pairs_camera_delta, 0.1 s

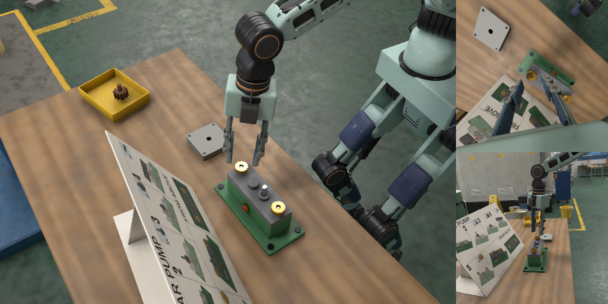R 32 4 936, -7 71 70, 99 12 -2, 45. Camera 840, -1 -67 -75

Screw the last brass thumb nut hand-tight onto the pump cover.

position x=+19 y=-28 z=-23 rotation rx=-5.1 ry=-1.6 rz=+7.0 grip=+14
